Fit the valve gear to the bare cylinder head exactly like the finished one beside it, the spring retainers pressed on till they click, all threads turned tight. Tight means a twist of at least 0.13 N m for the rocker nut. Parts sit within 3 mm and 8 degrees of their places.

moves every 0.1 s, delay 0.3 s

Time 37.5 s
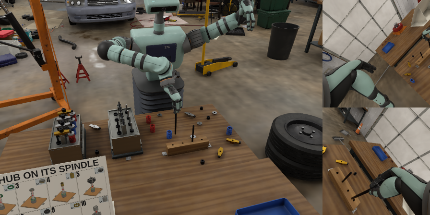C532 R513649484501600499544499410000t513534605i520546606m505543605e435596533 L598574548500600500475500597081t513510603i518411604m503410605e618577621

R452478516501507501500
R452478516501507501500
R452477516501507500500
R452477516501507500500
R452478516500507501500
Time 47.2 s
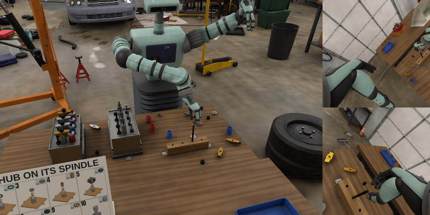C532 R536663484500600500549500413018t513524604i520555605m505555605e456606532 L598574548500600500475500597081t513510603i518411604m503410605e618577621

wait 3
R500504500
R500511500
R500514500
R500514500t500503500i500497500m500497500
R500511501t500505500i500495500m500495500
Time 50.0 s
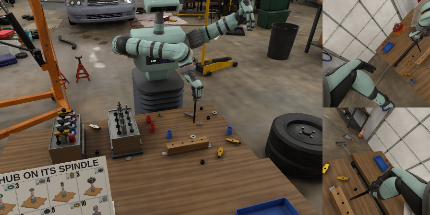C532 R537632483501600500549500413000t513532605i521542606m505544606e457591536 L598574548500600500475500597081t513510603i518411604m503410605e618577621

R499492501
Ri499498499
R498498501
Ri499499500
B499500499
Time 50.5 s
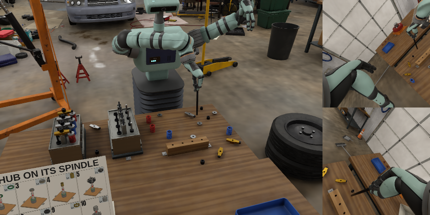C532 R537623483500600500549500413000t513537604i520540605m505542605e458586538 L598574548500600500475500597081t513510603i518411604m503410605e618577621

Ri499497499 B495496491
Ri499498499 B487490475
B478484459
B471479446
R493496505 B466476439
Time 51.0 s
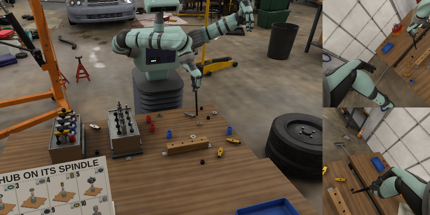C532 R533623483500600500547500412000t512537604i520541605m505542605e456585539 L596574546499600500477500597081t513510603i518411604m503410605e617577621

B465475436
B467476439
B472480447
B478485460
R503500498500500501500t501502499 B487491476
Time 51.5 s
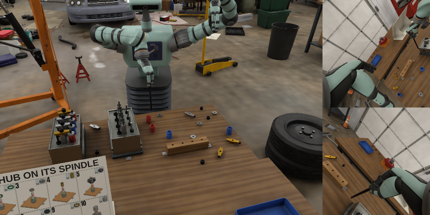C532 R481622494501600500527500404000t512537604i520542605m505542605e422585562 L555573542500600499499501600081t513510603i518411604m503410605e596577609

hold
hold
hold
hold
hold
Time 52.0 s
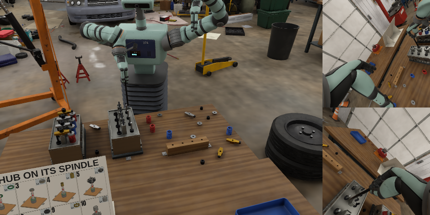C532 R459622502500600500517500401000t512537604i520542605m505542605e405586579 L538573542500600500509500600081t513510603i518411604m503410605e582577604

Rt500502499i500499499m500498499
R498498503
Ri500499500
hold
Rt500501500
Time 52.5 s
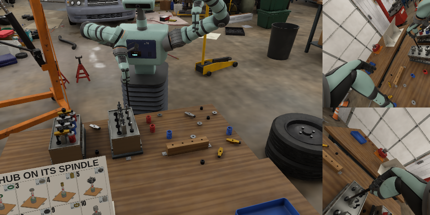C532 R459622502500600500517500401000t512537603i520542605m505542605e404585579 L539573542500600499509501600081t513510603i518411604m503410605e582577604

Ri499498499
R493498508500501500500
R486498514500503500500
R477498521500506500500
R468499529500508500500
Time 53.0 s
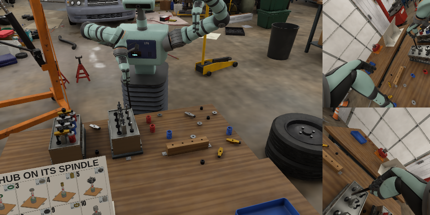C532 R460623502500600500517500401000t512536604i520542605m505542605e405586579 L539574541500600500509500600081t513510603i518411604m503410605e582577604

R466500532500508500500
R468500530501508500500
R475505523501507500500
R484513515501504500500
R492516508501502500500
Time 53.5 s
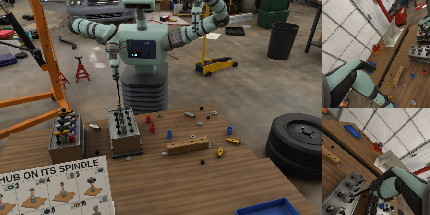C532 R445623515500600499505499400000t512537604i520542605m505542605e388580585 L539574542500600500509500600081t513510603i518411604m503410605e582577604

R497513503
R499507501
hold
hold
Ri499498499
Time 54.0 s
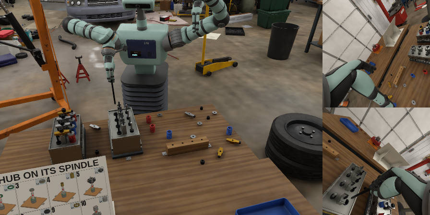C532 R439630520500600500499500400000t512537604i520542605m505542605e379581589 L539574541500600500509500600081t513510603i518411604m503410605e582577604

hold
hold
hold
hold
R499499502
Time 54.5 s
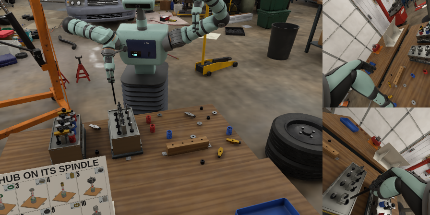C532 R439630520500600500499500400000t512536604i520542605m505542605e379581589 L539574542500600500509500600081t513510603i518411604m503410605e582577604

hold
hold
hold
hold
hold
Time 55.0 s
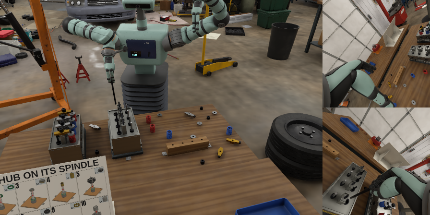C532 R439631520500600500499500400000t512536604i520542605m505542605e379581589 L539574542500600500509500600081t513510603i518411604m503410605e582577604

hold
R499499501500497500500
R498500501500494500500
R497500502500492500500
R497500502500491500500
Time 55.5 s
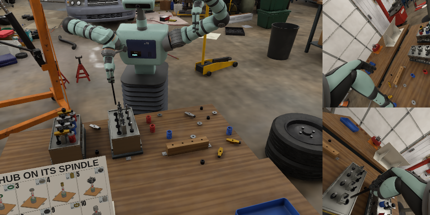C532 R439631520500600500500500400000t512536604i520542605m505542605e379581589 L539574542500600500509500600081t513510603i518411604m503410605e582577604

R498501502500491500500i499498500
R498501502499491500500
R498500501499491500500
R497501501500491500500
R497501502500491499500
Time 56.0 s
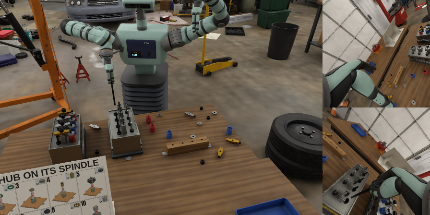C532 R439632520500600500515500401000t512536604i520542605m505542605e376583589 L539574542500600500509500600081t513510603i518411604m503410605e582577604

R498500502500491499500
R498501502500491500500
R498501501500491500500t500502499
R498500501500493500500
R498500502500495500500
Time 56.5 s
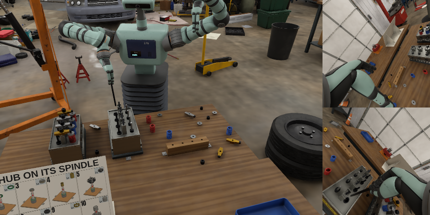C532 R438633520500600500533500405000t512536604i520542605m505542605e372586590 L539574542500600500509500600081t513510603i518411604m503410605e582577604

hold
hold
R500498501
hold
hold
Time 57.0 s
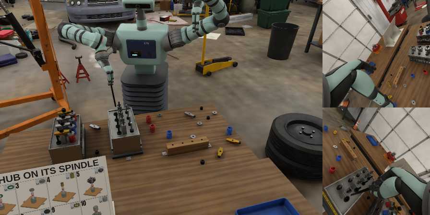C532 R437634521500600500542500409000t512536604i520542605m505542605e371588590 L539574542500600500509500600081t513510603i518411604m503410605e582577604

hold
hold
hold
R497504503
R495511504
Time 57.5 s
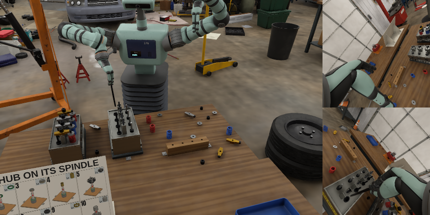C532 R437634520500600500541500409000t512536604i520541605m505542605e371588590 L539574542500600500509500600081t513510603i518411604m503410605e582577604

R495515503
R497517502
R499514502
R500509502
R500504502
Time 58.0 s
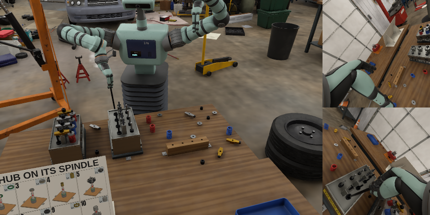C532 R436639521500600500541500409000t512536604i520541605m505542605e369590590 L539574542500600500509500600081t513510603i518411604m503410605e582577604

hold
hold
R499498501
hold
hold
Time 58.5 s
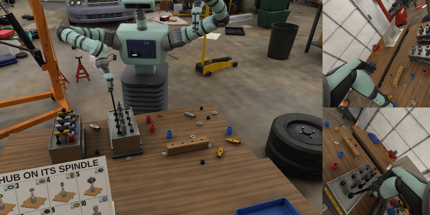C532 R436643521500600500541500409000t512536604i520541605m505542605e369592590 L539574542500600500509500600081t513510603i518411604m503410605e582577604

hold
hold
hold
R500502501
R500505500
